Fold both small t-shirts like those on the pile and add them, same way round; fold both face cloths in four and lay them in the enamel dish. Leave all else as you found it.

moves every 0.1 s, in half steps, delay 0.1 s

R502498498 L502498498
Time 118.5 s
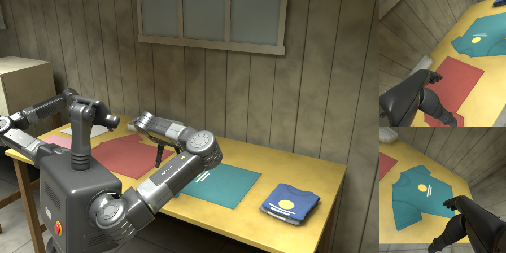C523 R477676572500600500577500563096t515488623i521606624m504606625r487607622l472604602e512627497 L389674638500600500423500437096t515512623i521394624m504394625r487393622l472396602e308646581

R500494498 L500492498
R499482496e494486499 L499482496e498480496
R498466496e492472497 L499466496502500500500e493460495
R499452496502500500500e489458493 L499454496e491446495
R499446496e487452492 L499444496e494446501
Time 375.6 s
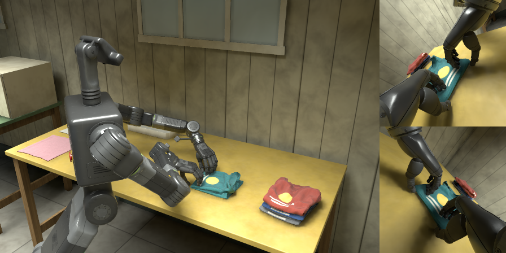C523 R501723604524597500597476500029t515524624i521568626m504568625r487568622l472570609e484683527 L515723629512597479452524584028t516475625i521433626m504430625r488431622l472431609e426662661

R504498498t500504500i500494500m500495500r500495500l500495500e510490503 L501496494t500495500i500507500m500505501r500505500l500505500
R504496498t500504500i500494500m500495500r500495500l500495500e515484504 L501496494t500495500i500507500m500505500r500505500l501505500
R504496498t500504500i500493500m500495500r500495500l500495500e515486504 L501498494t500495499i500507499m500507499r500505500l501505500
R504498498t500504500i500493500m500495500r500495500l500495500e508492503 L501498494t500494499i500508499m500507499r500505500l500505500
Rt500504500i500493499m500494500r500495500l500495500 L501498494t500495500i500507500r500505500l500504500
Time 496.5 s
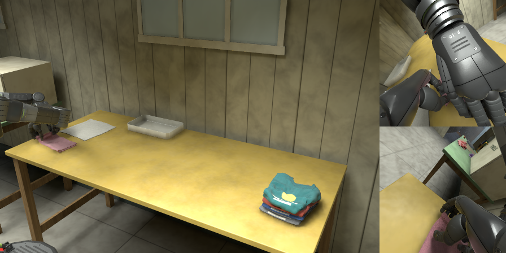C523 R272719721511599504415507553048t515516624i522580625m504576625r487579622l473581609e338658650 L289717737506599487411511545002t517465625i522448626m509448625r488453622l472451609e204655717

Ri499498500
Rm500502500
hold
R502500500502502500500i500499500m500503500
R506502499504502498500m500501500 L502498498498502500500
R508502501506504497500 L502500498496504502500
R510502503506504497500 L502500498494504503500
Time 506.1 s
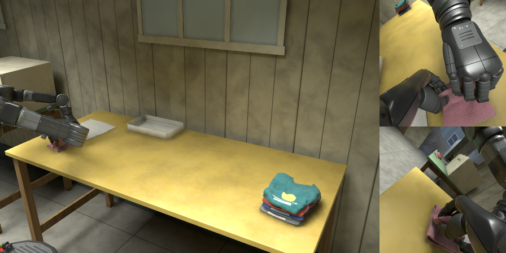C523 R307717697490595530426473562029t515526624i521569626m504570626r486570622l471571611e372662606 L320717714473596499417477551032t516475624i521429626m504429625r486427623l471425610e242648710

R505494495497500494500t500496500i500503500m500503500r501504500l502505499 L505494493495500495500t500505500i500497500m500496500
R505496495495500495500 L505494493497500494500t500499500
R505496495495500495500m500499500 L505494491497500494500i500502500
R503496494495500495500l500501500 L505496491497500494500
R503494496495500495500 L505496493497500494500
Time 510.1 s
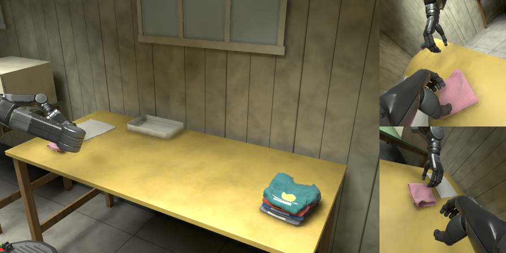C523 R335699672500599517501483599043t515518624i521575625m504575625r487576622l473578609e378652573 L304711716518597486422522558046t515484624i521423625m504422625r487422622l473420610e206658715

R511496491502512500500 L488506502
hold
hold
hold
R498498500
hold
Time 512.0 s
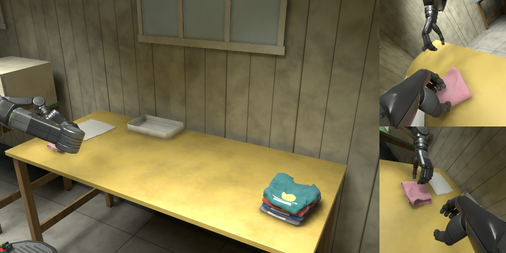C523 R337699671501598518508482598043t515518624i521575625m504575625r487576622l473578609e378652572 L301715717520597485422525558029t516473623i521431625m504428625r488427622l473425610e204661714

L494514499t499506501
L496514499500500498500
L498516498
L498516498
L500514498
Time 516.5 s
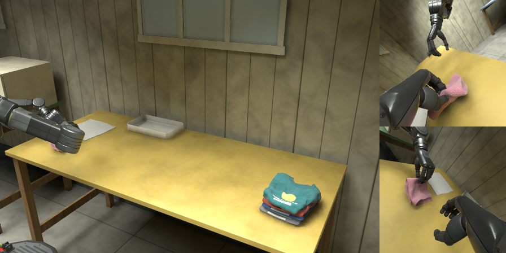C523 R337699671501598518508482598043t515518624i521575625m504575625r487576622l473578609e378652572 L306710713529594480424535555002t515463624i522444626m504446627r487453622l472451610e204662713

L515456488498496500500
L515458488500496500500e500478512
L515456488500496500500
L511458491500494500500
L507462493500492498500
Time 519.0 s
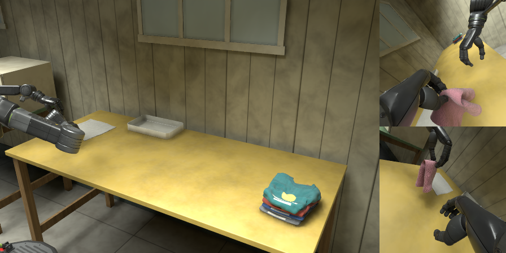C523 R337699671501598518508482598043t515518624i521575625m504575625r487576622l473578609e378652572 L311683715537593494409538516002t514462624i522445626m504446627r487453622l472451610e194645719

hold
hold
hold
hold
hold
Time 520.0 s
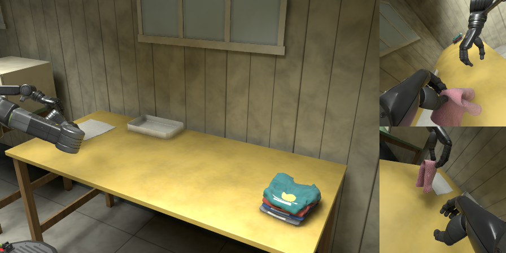C523 R337699671501598518508482598043t515518624i521575625m504575625r487576622l473578609e378652572 L311683715537593494409538516002t514462624i522445626m504446627r487453622l472451610e194645719

hold
hold
hold
hold
B501499499
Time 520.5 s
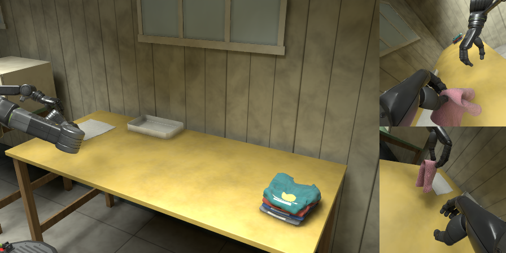C523 R337699671501598518508482598043t515518624i521575625m504575625r487576622l473578609e378652572 L311683715537593494409538516002t514462624i522445626m504446627r487453622l472451610e194645719

B504493493
B509485484
B514476475
L510500499500500502500 B518467467
B522459460
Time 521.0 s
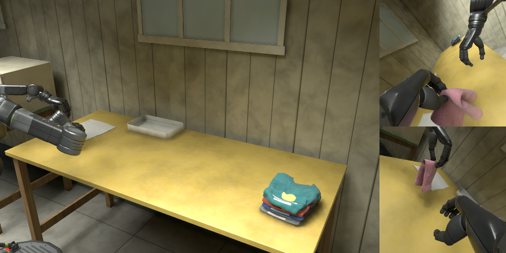C523 R352698665503598517515482597043t515518624i521575625m504575625r487576622l473578609e387652563 L328683710537593491410538522002t514462624i522445626m504446627r487453622l472451610e213645723

B526453453
B528449448
B530444444
B531442442
B532440440
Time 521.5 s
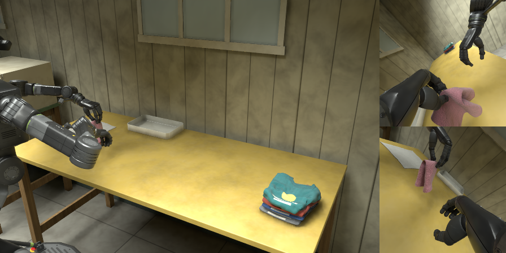C523 R394699642506598516534483592043t515518624i521575625m504575625r487576622l473578609e407652535 L380683691534593484416537540002t515462624i522445626m504446627r487453622l472451610e268645726

B531440440
B530443442
B529447446
B527450450
L494498503t506458475 B524456456
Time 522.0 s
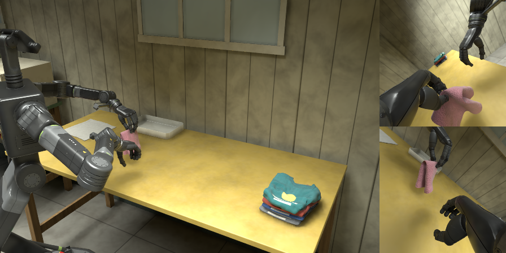C523 R432699607509598515553482583043t515518624i521575625m504575625r487576622l473578609e422652501 L429683658530593477427537557002t515462625i522445626m504446627r487453622l472451610e327645717

B520464464
B516472472
B511480479
B506490488
hold
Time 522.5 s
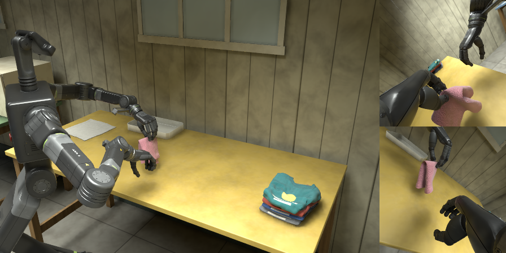C523 R447699589510598514561482577043t515518624i521575625m504575625r487576622l473578609e426652485 L449684640527593475432537564002t516462624i522445626m504446627r487453622l472451610e353645709

hold
hold
hold
hold
hold
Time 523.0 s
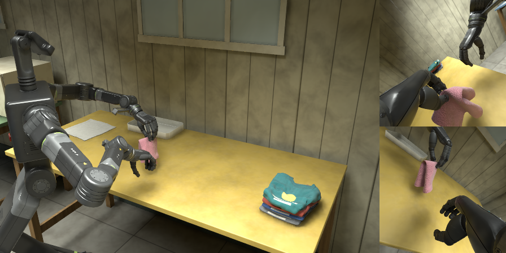C523 R446699589511598514561482577043t515518624i521575625m504575625r487576622l473578609e426652485 L448684641527593475433537564002t516462624i522444626m504446627r487453622l472451610e353645709

hold
hold
hold
hold
hold
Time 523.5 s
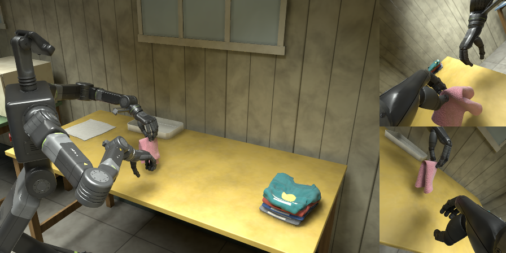C523 R446699589511598514561482577043t515518624i521575625m504575625r487576622l473578609e426652484 L448683641527593475433537564002t516462624i522444626m504446627r487453622l472451610e353645709

hold
hold
hold
hold
hold
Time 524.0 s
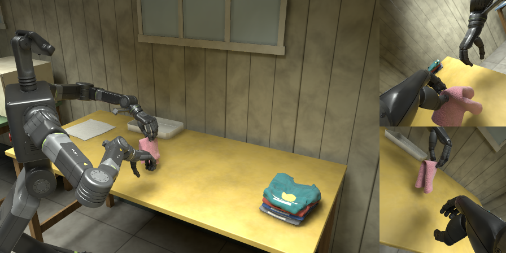C523 R446699589511598514561482577043t515518624i521575625m504575625r487576622l473578609e426652484 L448683641527593475433537564002t516462624i522444626m504446627r487453622l472451610e353645709

hold
hold
hold
hold
hold
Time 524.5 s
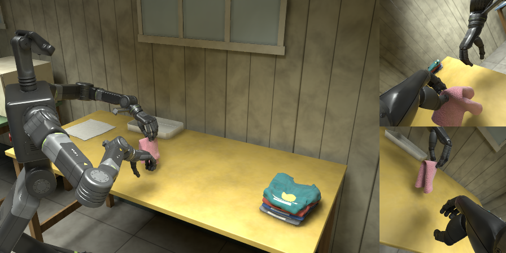C523 R446699589511598514561482577043t515518624i521575625m504575625r487576622l473578609e426652484 L448683641527593475433537564002t516462624i522444626m504446627r487453622l472451610e353645709

hold
hold
hold
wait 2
L493496509500496500500
L488494520500490500500
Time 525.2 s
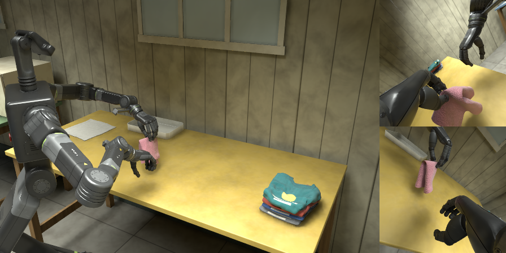C523 R446699589511598514561482577043t515518624i521575625m504575625r487576622l473578609e426652484 L448683641527593475432537564002t516462624i522444626m504446627r487453622l472451610e353645709

L483492526500488500500
L481490527500488498500
L481490529500486498500
L482492531498484500500
L482492533498484500500
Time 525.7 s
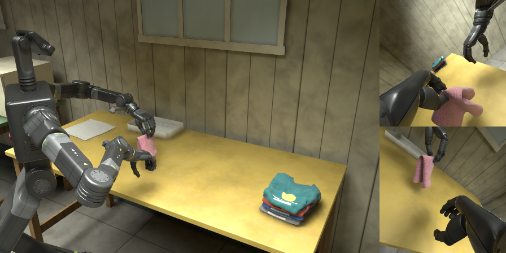C523 R446699589511598514561482577043t515518624i521575625m504575625r487576622l473578609e426652484 L444682648531593478426538555002t515462624i522445626m504446627r487453622l472451610e345642713

L483492537500484500500
L481490539500482500500
L481490539500482500500
L479492543500480498500
L480492545500480498500
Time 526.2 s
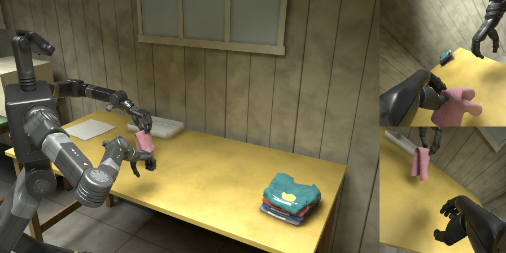C523 R446699589511598514561482577043t515518624i521575625m504575625r487576622l473578609e426652484 L440680657534592482418538543002t515462624i522445626m504446627r487453622l472451610e335641715

L480490547500480500500
L480490549500478500500
L478492549500478500500
L478492551500478498500
L481490553500476498500
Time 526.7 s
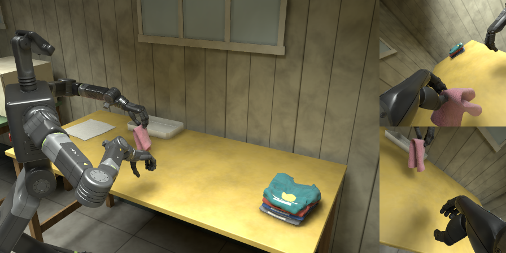C523 R446699589511598514561482577043t515518624i521575625m504575625r487576622l473578609e426652484 L435678670537592489412539527002t514462624i522445626m504446627r487453622l472451610e324641717

L481490557500476498500
L479492559500474500500e462486503
L480492561500474500500
L480492563500474500500
L480492563500474498500
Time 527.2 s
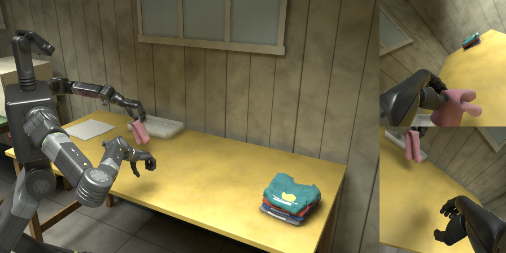C523 R446699589511598514561482577043t515518624i521575625m504575625r487576622l473578609e426652484 L430676686540592497409540506002t513462624i522445626m504446627r487453622l472451610e315638717

L480492565502474498500
L481492569502472498500
L481492571500472498500
L479494573500470500500
L480494579500468500500
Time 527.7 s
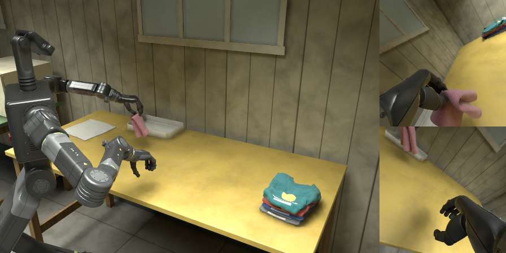C523 R446699589511598514561482577043t515518624i521575625m504575625r487576622l473578609e426652484 L425675704541591507410541485002t513462624i522445626m504446627r487452622l472451610e307636717

L478494581502468498500
L478494583502468498500
L479492585502468498500r500501499
L483492587502468498500
L483494589502468498500
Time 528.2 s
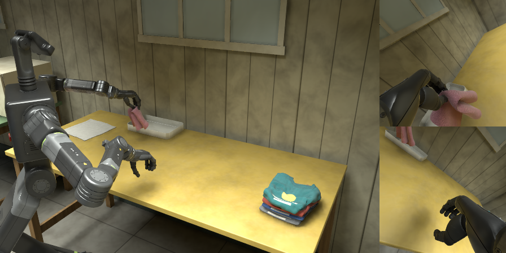C523 R446699590511598514561482577043t515518624i521575625m504575625r487576622l473578609e426652484 L419673726539590518419543460001t512462624i522446626m504445628r487452622l472451610e302635716

L487494584502470498500
L488496582502470500500
L492496580502472500500e512502502
L496494575502474498500e519500504
L501494572502478498500
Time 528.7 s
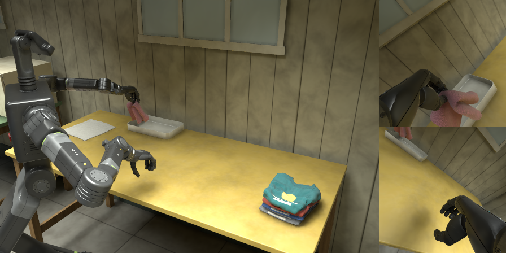C523 R446699590511598514561482577043t515518624i521575625m504575625r487576622l473578609e426652484 L416673748534590529432544441001t511462624i522446625m504445628r487452622l472451610e305635716

L507496568502480500500
L510498561502482500500
L515498557502484498500
L517500556504486498500m502518490
L517500556504488499500
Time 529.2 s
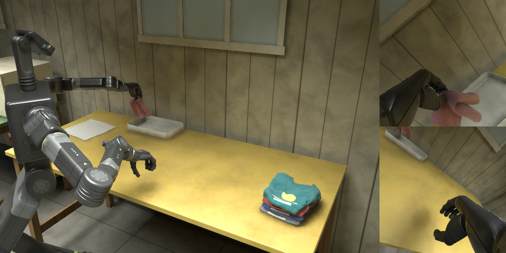C523 R446699590511598514561482577043t515518624i521575625m504575625r487576622l473578609e426652484 L418673765530589534443545432001t511462624i522446625m503445628r487452622l472451610e313639717

L517502554502488500500
L519502552502488498500t511458476
L518504548502490498500
L518506544504492499500t511457476i497524489m504519491
L515506538504492499500
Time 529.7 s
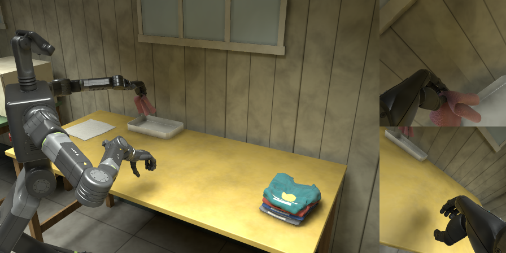C523 R446699590511598514561482577043t515518624i521575625m504575625r487576622l473578609e426652484 L423674779527588538450547427001t510462624i522447625m501446627r487452622l472451610e324642717

L514506532t511456475i497524488
L511504525502494498500m501520490
L510506519502494498500
L508508515m501520489
L505510511502496500500t510455474
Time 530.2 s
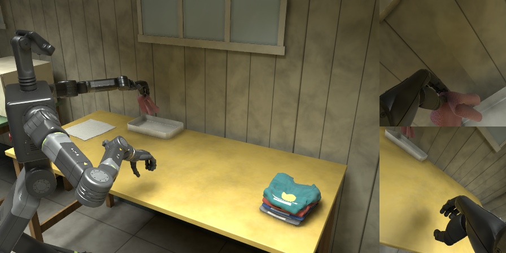C523 R446699590511598514561482577043t515518624i521575625m504575625r487576622l473578609e426652484 L426677787526588541454548426000t510462624i522448626m504446629r487452622l472451610e331644715

L505512509
L505516507502498500500i497524488
L505518507502498500500
L505520505
L502518504502498498500t511454474
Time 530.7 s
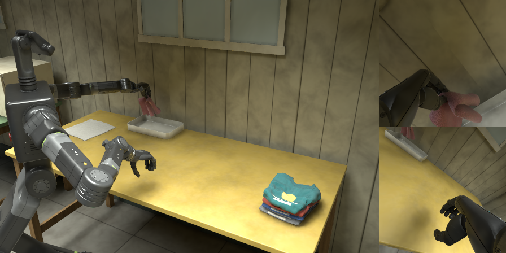C523 R446699590511598514561482577043t515518624i521575625m504575625r487576622l473578609e426652484 L428680789525587542455549425000t510463624i521449626m503446628r487452622l472451610e334646714

L502518502
L502516500500498500500
L500514500500498500500
L498508500
hold
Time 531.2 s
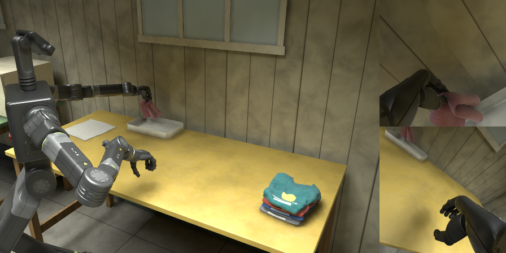C523 R446699590511598514561482577043t515518624i521575625m504575625r487576622l473578609e426652484 L429686790525587543457550425000t510462625i521448626m503446628r487452622l472451610e337648713

hold
hold
hold
L499496496
hold
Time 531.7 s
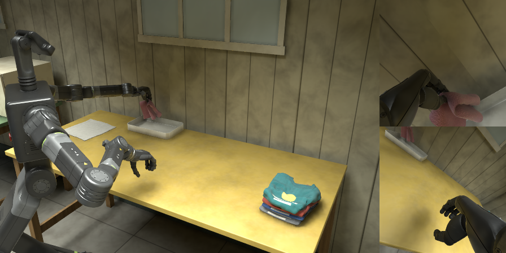C523 R446699590511598514561482577043t515518624i521575625m504575625r487576622l473578609e426652484 L429686790525587543457550425000t510462625i521448626m503446628r487452622l472451610e337648713

hold
hold
hold
hold
hold
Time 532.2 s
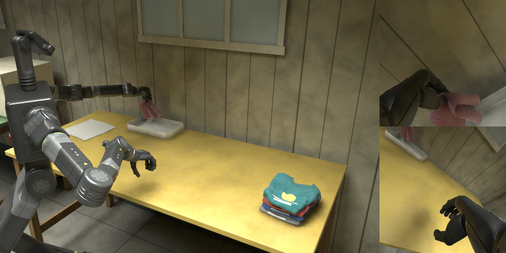C523 R446699590511598514561482577043t515518624i521575625m504575625r487576622l473578609e426652484 L429686790525587543457550425000t510462625i521448626m503446628r487452622l472451610e337648713

hold
hold
hold
hold
L499502496
L497510494
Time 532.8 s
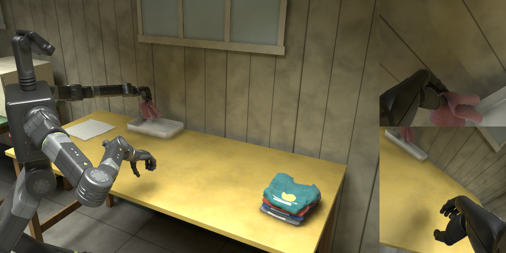C523 R446699590511598514561482577043t515518624i521575625m504575625r487576622l473578609e426652484 L429686790525587543457550425000t510462625i521448626m503446628r487452622l472451610e337648713

L497516492e496502501
L497516492
L495518493
L495522493
L495526495
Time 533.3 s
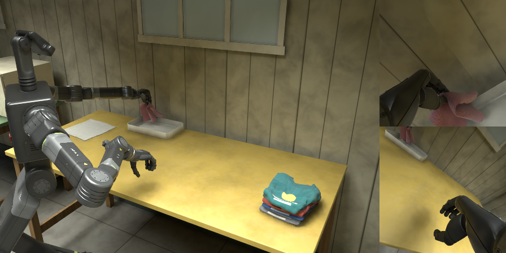C523 R446699590511598514561482577043t515518624i521575625m504575625r487576622l473578609e426652484 L428691789525587543457550425000t510462625i521448626m503446628r487452622l472451610e336650713

L497528492
L495524489
L492520483
L485516480498500502500
L485516476496500502500
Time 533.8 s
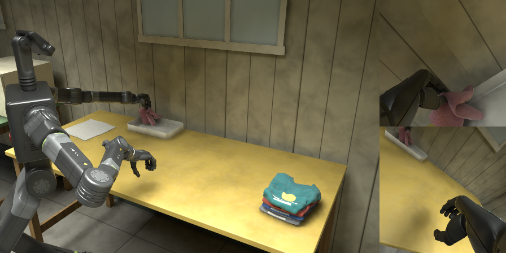C523 R446699590511598514561482577043t515518624i521575625m504575625r487576622l473578609e426652484 L426698786525587543457550425000t510462625i521448626m503446628r487452622l472451610e334653712

L485516474
L487516474498500502500
L487516475496500502500
L487516477
L485516478496500502500
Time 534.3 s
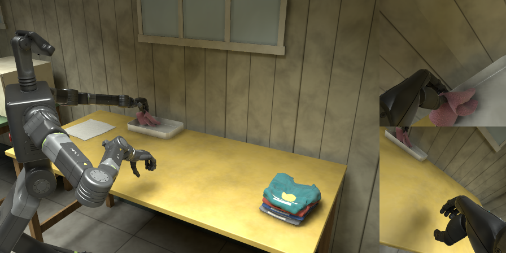C523 R446699590511598514561482577043t515518624i521575625m504575625r487576622l473578609e426652484 L423703780523588540456547423000t510462625i521448626m503446628r487452622l472451610e329655712

L487514477
L489514479496500502500
L490514481496500502500
L490512483494500503500
L490512485494500503500
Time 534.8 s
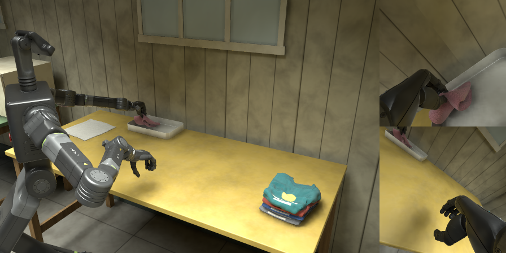C523 R446699590511598514561482577043t515518624i521575625m504575625r487576622l473578609e426652484 L420707775522590538455544422000t510462625i521449626m503446628r487452622l472451610e325656712

L492510487496500502500
L494510487496500502500
L496508488496500502500
L497506490496500502500
L497502492
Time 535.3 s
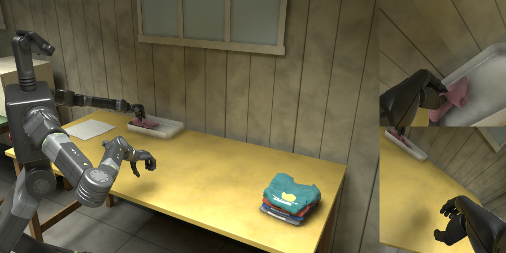C523 R446699590511598514561482577043t515518624i521575625m504575625r487576622l473578609e426652484 L418710772520592534454540421000t510463625i521449626m503446628r487452622l472451610e324656712

hold
L498498498
hold
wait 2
L498500496498500502500
L497502492496500502500
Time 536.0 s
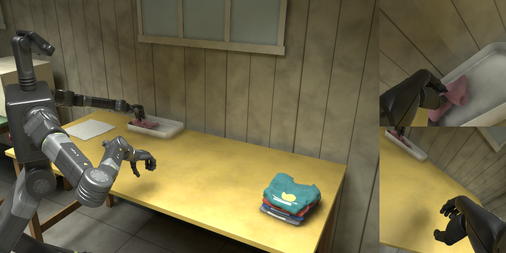C523 R446699590511598514561482577043t515518624i521575625m504575625r487576622l473578609e426652484 L418711771519592533454539420000t510463625i521449626m503446628r487452622l472451610e324656712

L495506491494500503500e498490502
L495508489494500503500
L495508489493500505500
L495512489493500505500
L495512491493500505500
